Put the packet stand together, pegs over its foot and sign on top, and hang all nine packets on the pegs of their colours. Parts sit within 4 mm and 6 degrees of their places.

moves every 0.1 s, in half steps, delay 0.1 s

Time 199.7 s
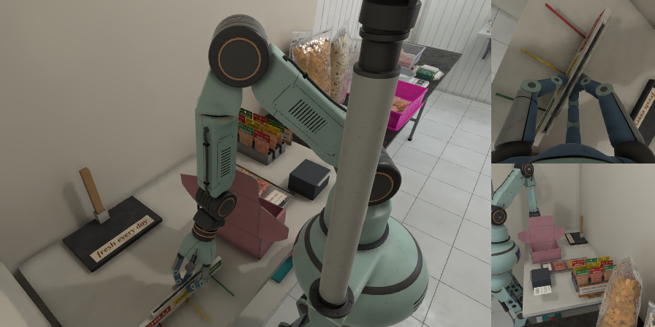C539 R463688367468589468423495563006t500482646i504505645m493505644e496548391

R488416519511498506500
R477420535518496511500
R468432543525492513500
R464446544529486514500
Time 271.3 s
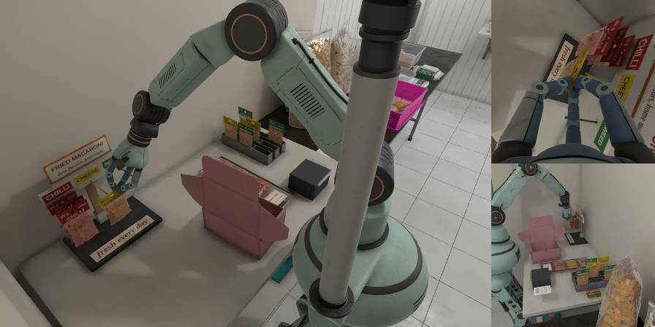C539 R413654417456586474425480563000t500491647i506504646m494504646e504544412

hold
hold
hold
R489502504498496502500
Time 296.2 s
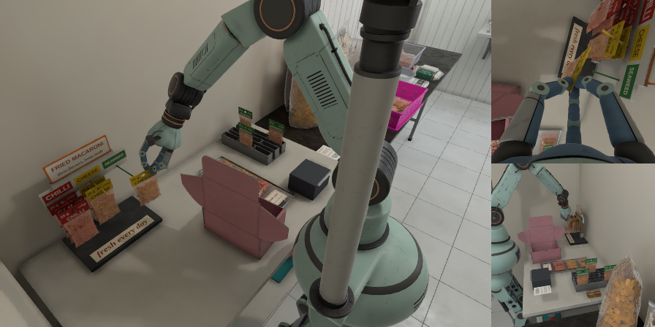C539 R431648428457586474435490575000t500492646i507505646m495505646e518535415

R416526448500478498500t501510495
R429520463500482500500t501510495
R450514477500488502500t501511494
R476506491t501511494
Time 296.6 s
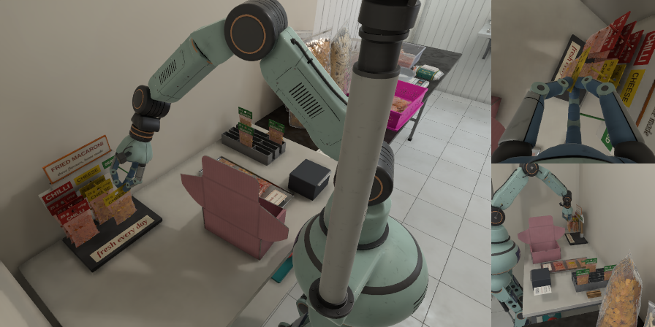C539 R415654418463587469423490563000t500492647i507505646m495505646e504545414

Rt501511494
Rt501511494
Rt501511495
R498500500t501511495
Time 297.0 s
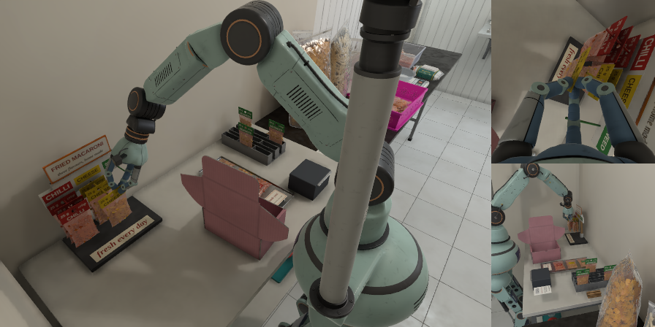C539 R413654417462587468423490563000t500492646i507505646m495505646e502547414

R489502504t501510495i492494496
R480506510t501510495m511491493
R475506515t501510494i492493495
R473504520t501510494
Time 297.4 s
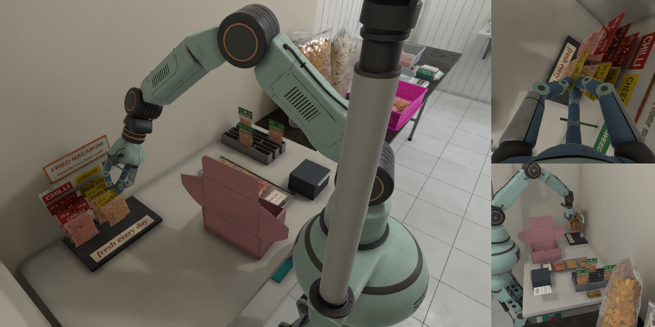C539 R410655419463587468423490563000t500492647i507505647m495505646e500549414

R476506521t501510495i492494495
R479506519t501511494
R488504511t501511494
Rt501511494
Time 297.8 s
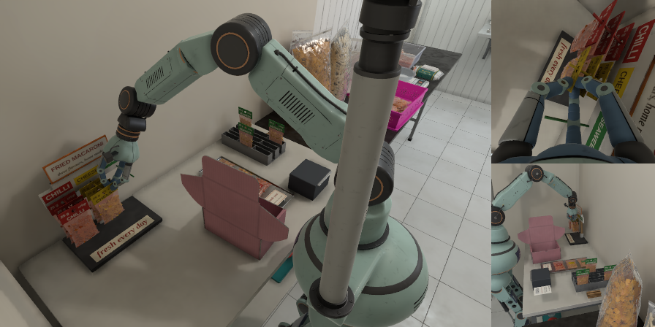C539 R405656423463587468423490563000t500492647i507505647m495505646e497554417

Rt501511494
Rt501510494
Rt501510494i493494495
Rt501508496i494496496m508493494
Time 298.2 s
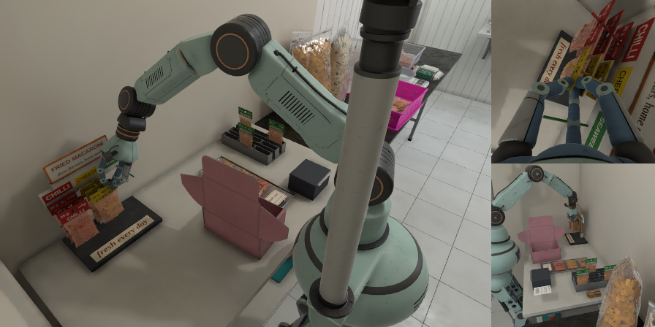C539 R405656423462587468423490563000t500492646i507505647m495505646e496554417

Rt500503499i498499499m503498498
Rt500499500i501501500m499501500
Rt500497500i503501500m497502500
Rt500495500i505502500m496502500
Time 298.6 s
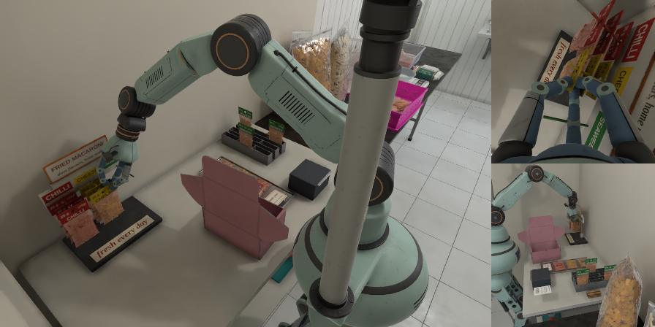C539 R405656423462587468423490563002t500491647i507506647m494506647e496554417

Rt500489500i509504500m491504500
Rt500492500m492503500
Ri505502500
hold
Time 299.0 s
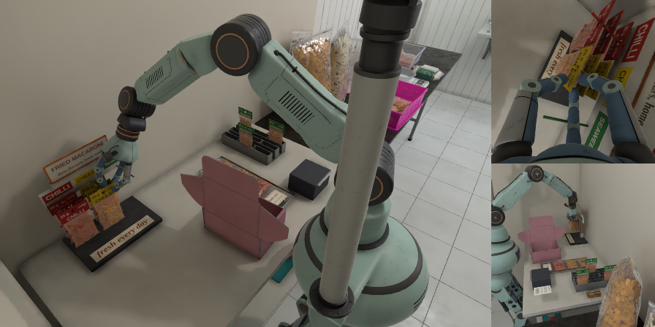C539 R405656423462587468423490563020t500481647i515510647m486510646e496554417

Rm498500500
hold
hold
R500496502
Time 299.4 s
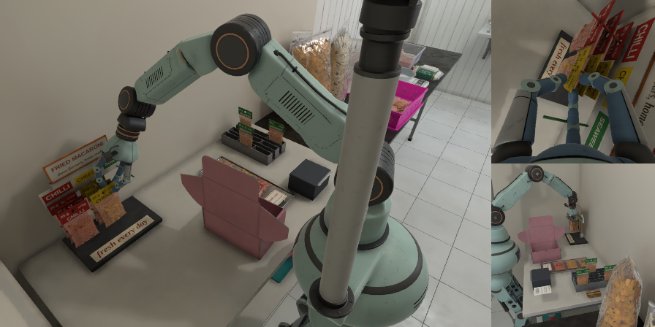C539 R405656423462587468423490563022t500481647i516510647m484510646e496554417

R507482505
R518464509
R537448513498502500500
R555442517498506500500
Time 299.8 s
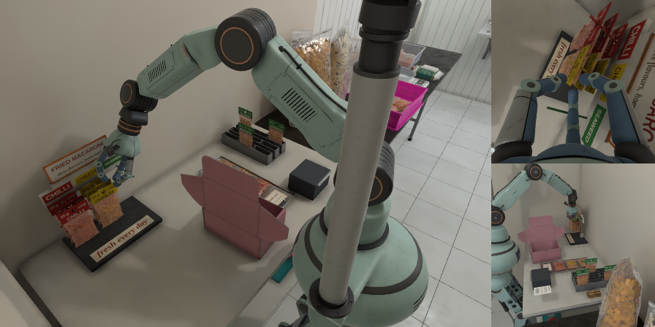C539 R407651424462587468423490563022t500481647i516510647m483510646e499551417

R573458530500516500500
R586478544498526500500
R588494553498530500500
R590500559498532502500
